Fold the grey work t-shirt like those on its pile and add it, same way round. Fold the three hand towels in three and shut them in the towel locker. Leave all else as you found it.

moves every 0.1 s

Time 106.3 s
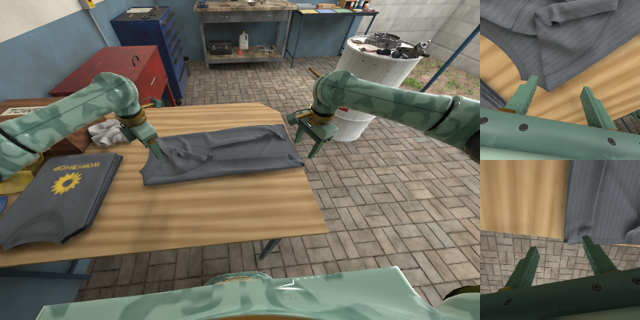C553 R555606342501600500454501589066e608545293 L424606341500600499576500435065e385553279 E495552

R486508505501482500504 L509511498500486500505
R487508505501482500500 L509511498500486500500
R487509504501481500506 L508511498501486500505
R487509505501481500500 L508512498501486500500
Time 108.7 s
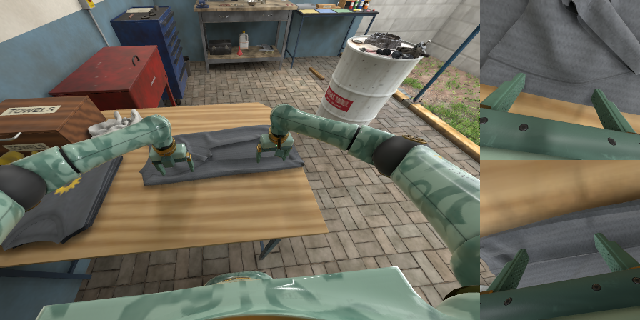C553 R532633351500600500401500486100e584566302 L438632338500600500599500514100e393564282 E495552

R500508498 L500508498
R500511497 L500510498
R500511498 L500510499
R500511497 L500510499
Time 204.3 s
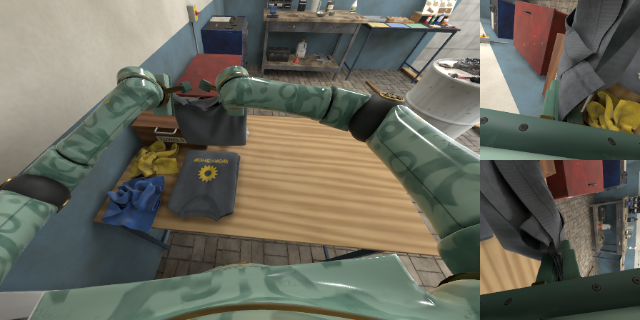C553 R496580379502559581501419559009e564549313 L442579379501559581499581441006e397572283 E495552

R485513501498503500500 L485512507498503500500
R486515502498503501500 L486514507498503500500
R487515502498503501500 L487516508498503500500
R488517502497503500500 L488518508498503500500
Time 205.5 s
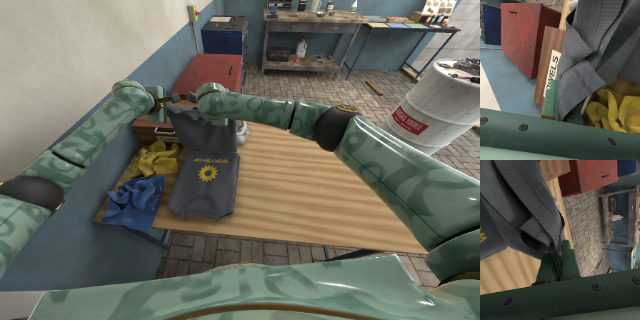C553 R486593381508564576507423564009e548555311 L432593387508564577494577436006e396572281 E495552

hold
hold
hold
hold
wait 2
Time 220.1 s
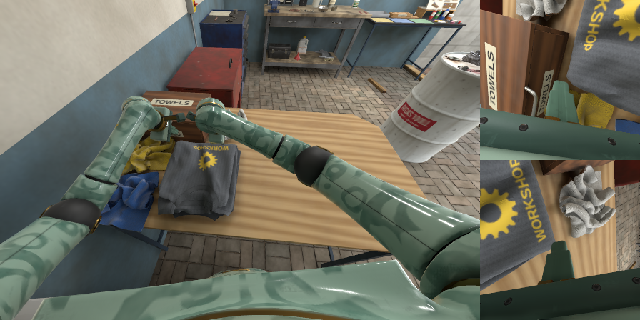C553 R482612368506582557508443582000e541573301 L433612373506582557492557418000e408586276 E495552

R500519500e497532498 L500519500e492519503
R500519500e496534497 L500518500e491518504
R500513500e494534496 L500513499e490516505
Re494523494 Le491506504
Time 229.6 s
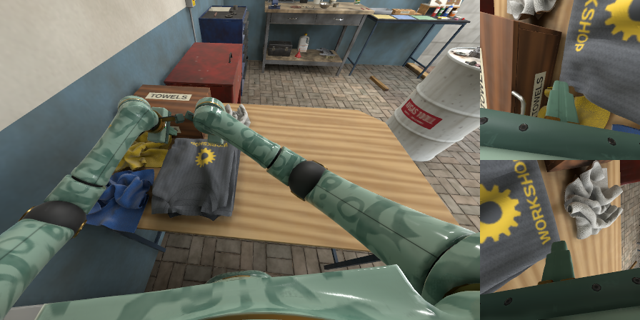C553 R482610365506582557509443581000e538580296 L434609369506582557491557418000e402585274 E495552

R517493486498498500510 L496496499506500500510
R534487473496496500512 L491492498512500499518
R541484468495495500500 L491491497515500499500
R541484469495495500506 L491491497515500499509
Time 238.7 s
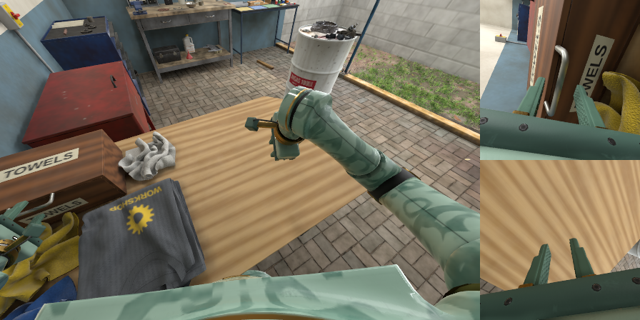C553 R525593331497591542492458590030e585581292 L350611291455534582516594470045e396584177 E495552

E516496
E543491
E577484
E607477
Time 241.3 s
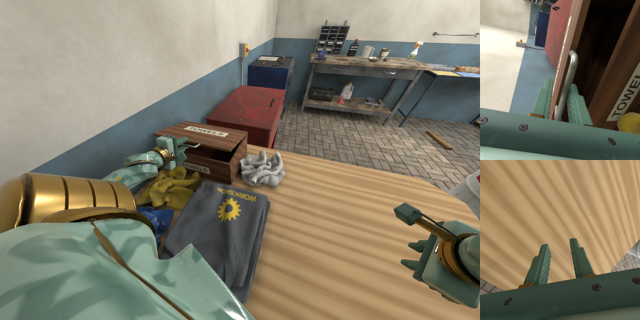C543 R591597277529591531561458567030e603585206 L445593382532522592493597479022e387584271 E542542

L505457513508500497500
L506457516508500498500
L507458519508500497500
L508459522509500497500
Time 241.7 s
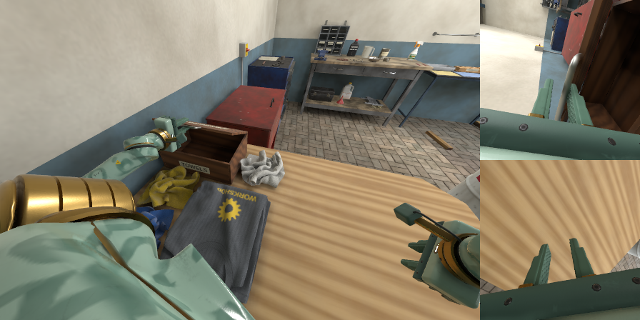C543 R591597277529591531561458567030e603585206 L447575390533510594497599490022e388583279 E542542

L508460524509500497500
L509463526507500498500
L510466527505500498500
L510470528503500499500
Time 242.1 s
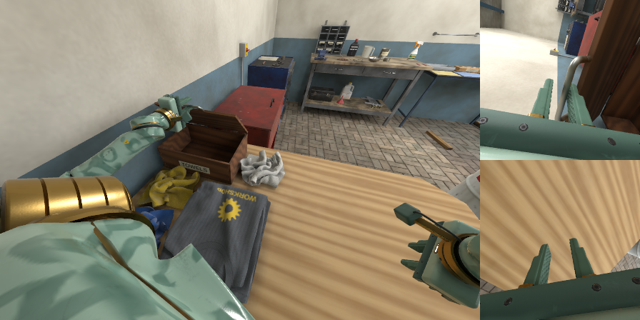C543 R591597277529591531561458567030e603585206 L452560401533501594500600499022e390580293 E542542

L510473528
L509479525
L507483521
L504490511
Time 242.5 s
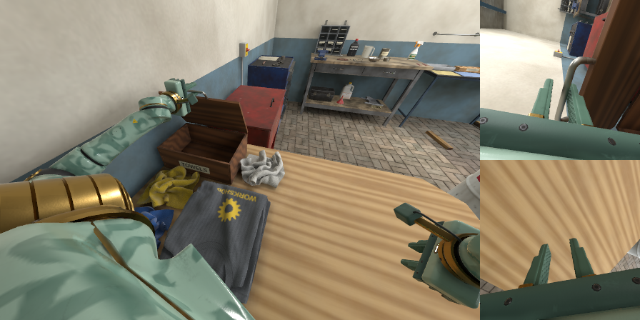C543 R591597277529591531561458567030e603585205 L455551412533500594500600500023e392573306 E542542

L501496503
hold
hold
L500501499501500500497
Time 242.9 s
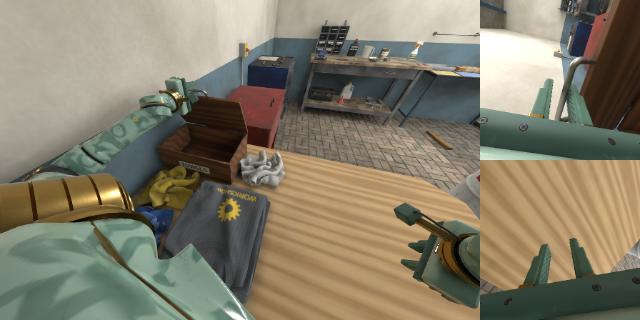C543 R591597277529591531561458567030e603585205 L455551412533500594500600500022e393572307 E542542

L500502500500500500496
L500503500
L500503500500500500497
hold
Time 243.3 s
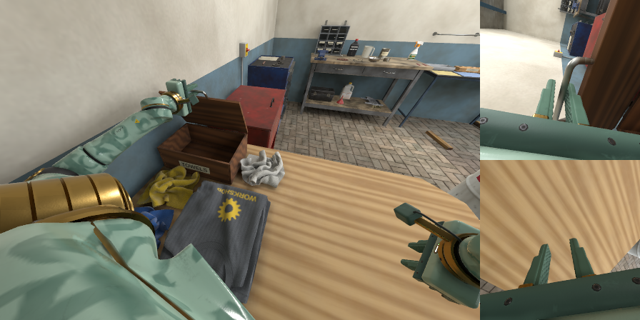C543 R591597277529591531561458567030e603585206 L455553412533500594500600500016e393573307 E542542

L500500500500500500497
hold
L499499499500500499497
hold
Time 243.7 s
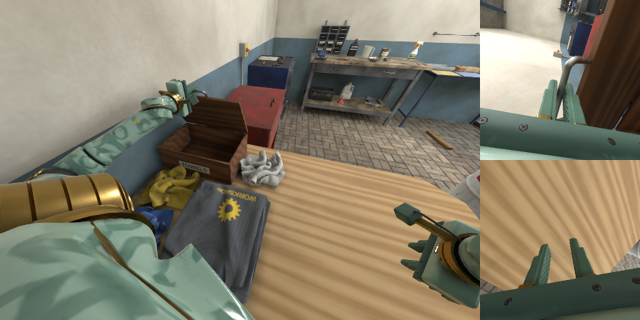C543 R591597277529591531561458567030e603585205 L455553412533500594500600500010e393573307 E542542

L500498499500500500497
L500498499
hold
hold
hold
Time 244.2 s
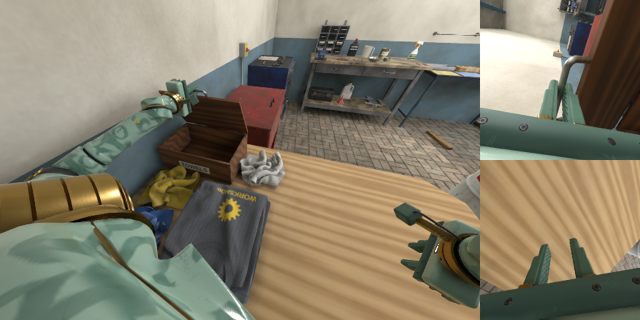C543 R591597277529591531561458567030e603585205 L455553412533501594499600500009e393572307 E542542

L504491512
L509485525
L513483534
L513485537
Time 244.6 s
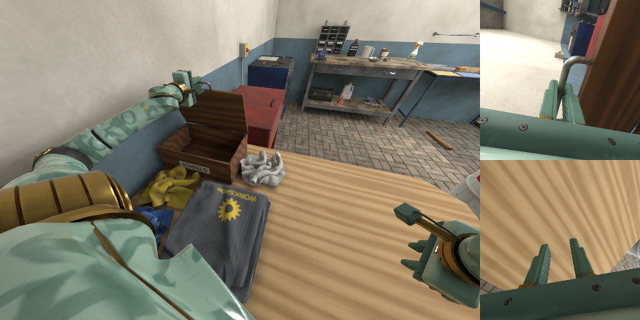C543 R591597277529591531561458567030e604585206 L460547424534500594499600500009e396565316 E542542

L511489533e515474527
L509492529500499499500
L507495527
L506497527500499499500e521500518
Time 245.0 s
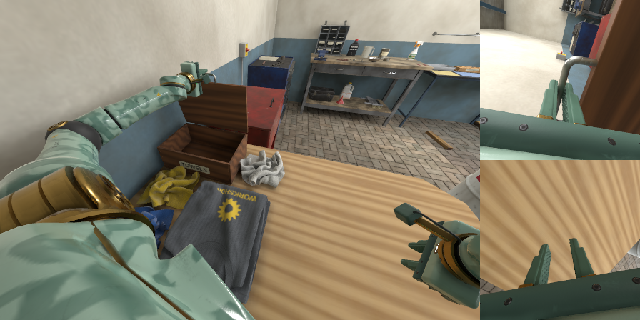C543 R591597277529591531561458567030e603585206 L464544436534500594499600500009e402554326 E542542

L506499529e528513519
L507500530e530511519
L507502528
L504503520
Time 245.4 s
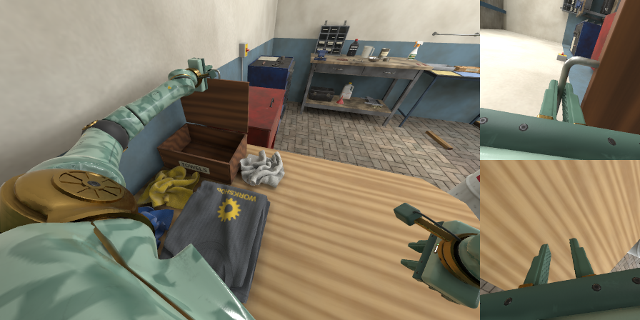C543 R591597277529591531561458567030e603585206 L468543448534500594500600501009e413558333 E542542

L500503510
hold
hold
L500502508
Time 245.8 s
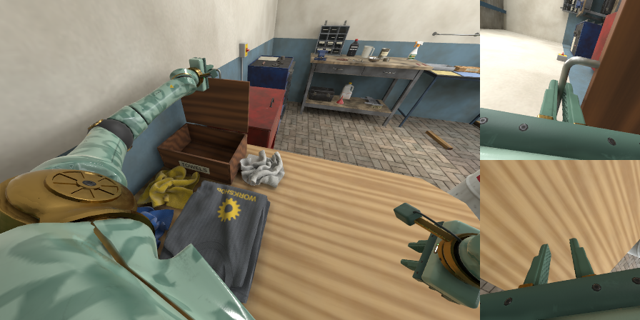C543 R591597277529591531561458567030e603585206 L469543449534499594499600501009e416558335 E542542

L502501515
L503502521
L503503520
L501502513
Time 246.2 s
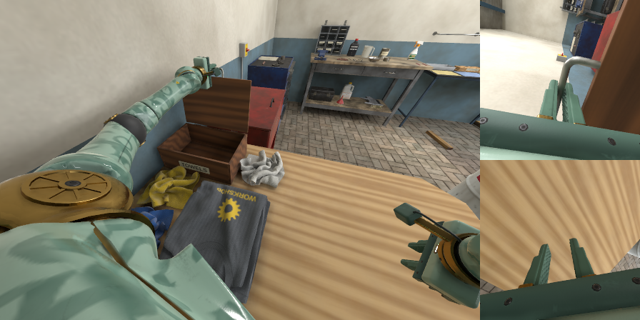C543 R591597277529591531561458567030e603585206 L471543457534500594499600501009e423556339 E542542

hold
L497501501
hold
L497501502
L499502507
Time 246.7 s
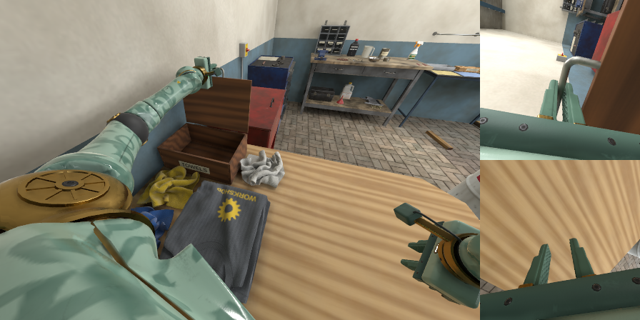C543 R591597277529591531561458567030e603585206 L472543457534500594499600501009e425556339 E542542

L502504512
L503505515
L503505514
L502504511
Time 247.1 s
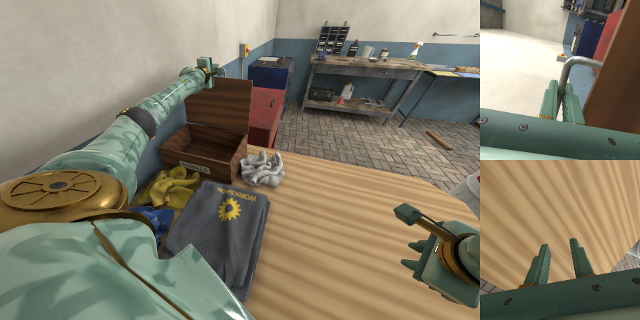C543 R591597277529591531561457567030e603585207 L473544462534499594499600501009e431553343 E542542

hold
hold
hold
L501503503499500499506
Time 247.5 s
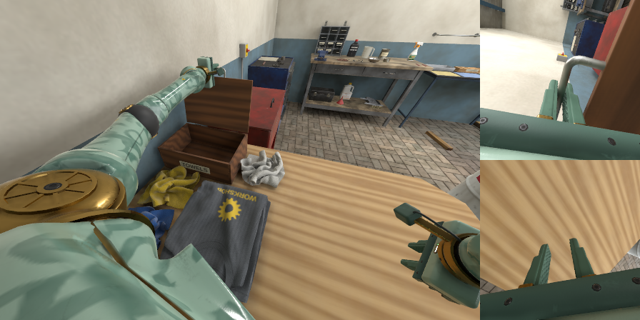C543 R591597277529591531561458567030e603585206 L473544463533499594499600501009e433552343 E542542

L500501501499500499521
L500500499
L498498494
L495498485
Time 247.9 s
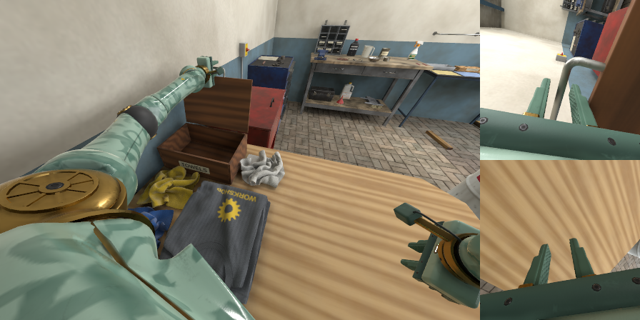C543 R591597277529591531561458567030e603585205 L473544462533500594500600500030e431553342 E542542

L492499477500500500505
L489499470
L488499464
L490499461497500501500
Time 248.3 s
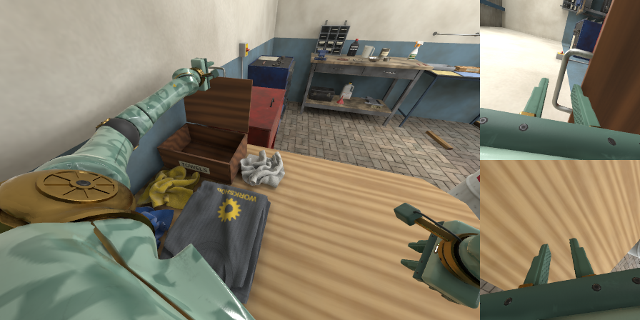C543 R591597277529591531561458567030e603585205 L468544450533500594500600500035e417558335 E542542

L493501460493500503500
L496504458491500503500
L499507456491501503503
L505509454491501504500e476422479
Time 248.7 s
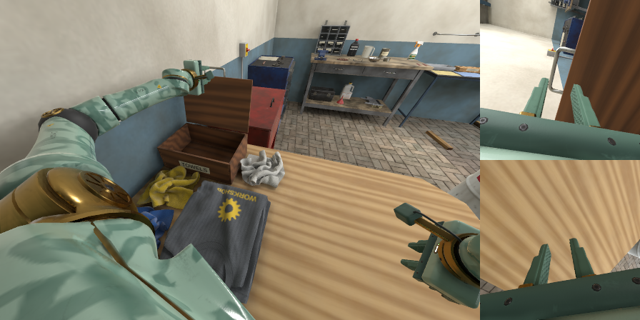C543 R591597277529591531561458567030e603585205 L465546433532511594497599489038e401543326 E542542

L507511453490501504500e488428480
L504512455490500503500e492447479
L502514456490500503500
L503515459490500503500
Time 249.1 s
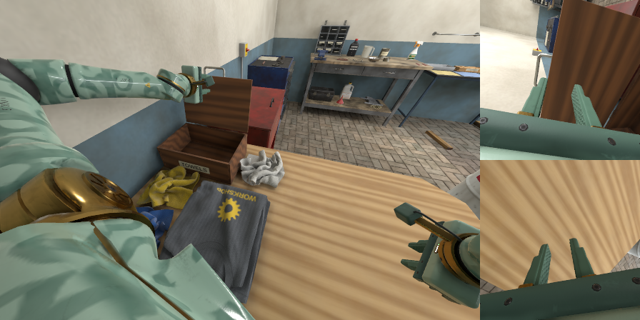C543 R591597277529591531561458567030e603585206 L468550414532525591492597476038e396519318 E542542

L504515462489500504503
L504516465487500505500
L504518467485500505500
L504520469484500506500
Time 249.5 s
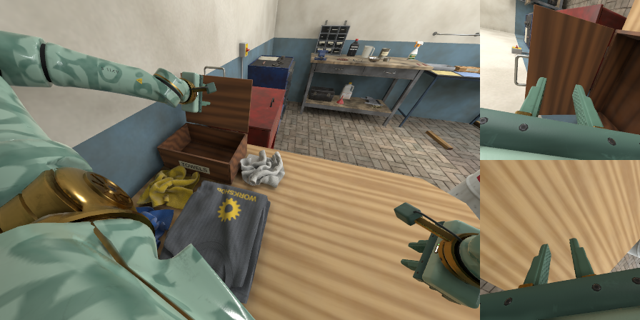C543 R591597277529591531561458567030e604585206 L470557399530542586486591460041e398507313 E542542

L505521469483500506500
L505523471483500505500
L505524472484500505500
L506525473484500506500
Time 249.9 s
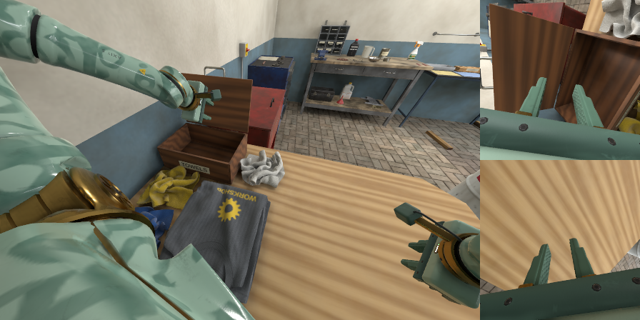C543 R591597277529591531561458567030e604585206 L472566386526563573479577440041e406495311 E542542

L506526475484500506500
L507527476484500505500
L507525479485500505500e516496510
L504516487490501503500
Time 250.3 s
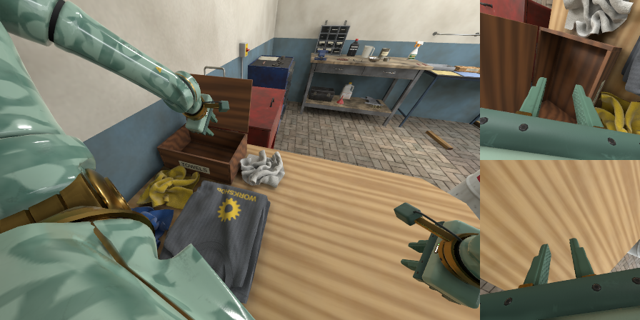C543 R591597277529591531561458567030e603585206 L475577376519580557474560425041e415489314 E542542

hold
hold
hold
hold
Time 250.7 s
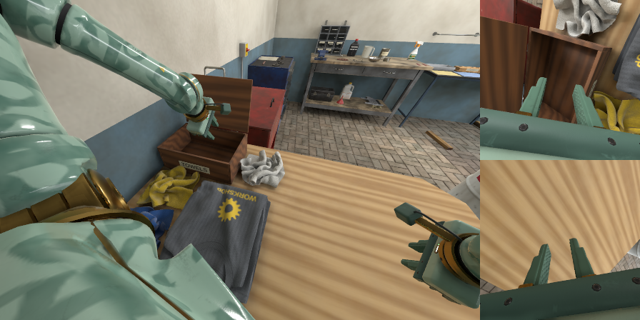C543 R591597277529591531561458567030e604585206 L475579375519582554473557423041e416490315 E542542

hold
hold
L499499500
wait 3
L511504498496495500500e510502511
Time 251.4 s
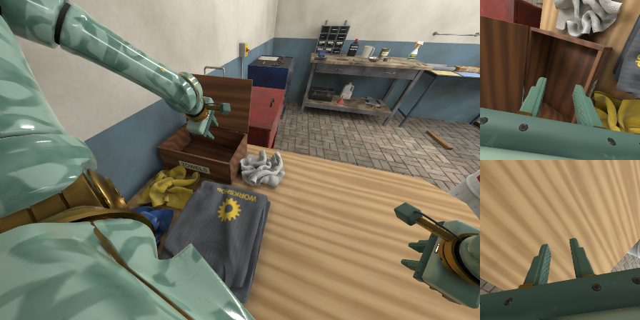C543 R591597277529591531561458567030e604585206 L475579375519582554473557423041e416490314 E542542

L521508495492490500504e520505520
L526511494490488500500e523507522
L527511494489488500500e525508521
L526510493489488499500e526508519
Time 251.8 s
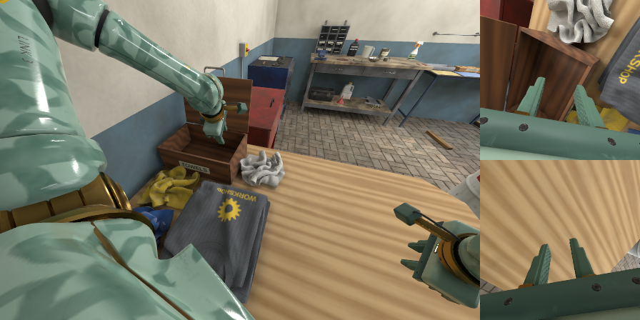C543 R591597277529591531561458567030e603585206 L485583374511589545486546412045e425493323 E542542

L526510493490488499505e526507517
L526510493490489499500e525509516
L525509493490490499500e523510515
L515505495494494499500e513507509
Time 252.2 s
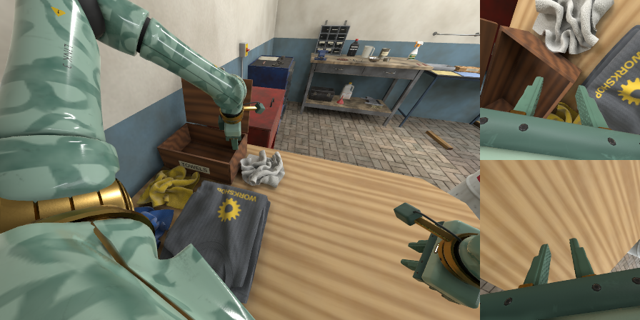C543 R591597277529591531561458567030e603585206 L496588371505595532502532405050e437496330 E542542

Le504503503
hold
L499499500500500500500
hold
